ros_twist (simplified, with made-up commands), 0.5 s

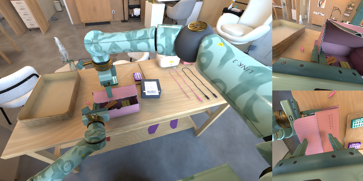R 521 8 197, -2 0 -100, 100 4 -2, 71. L 535 88 98, 98 0 -18, 0 -100 -2, 2. Base. Head -15 47. Camera 133 -21 579, 66 -17 -73, -26 -97 0

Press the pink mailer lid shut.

right_twist: {linear: {x: 0.022, y: 0.000, z: -0.043}, angular: {x: 0.01, y: -0.29, z: -0.01}}
right_gripper: {position: 0.063}
left_twist: {linear: {x: 0.000, y: 0.000, z: 0.000}, angular: {x: 0.00, y: 0.00, z: 0.00}}
left_gripper: {position: 0.000}
cmd_vel: {linear: {x: 0.000, y: 0.000}, angular: {z: 0.000}}
head: {pan: 0.00, tilt: 0.00}
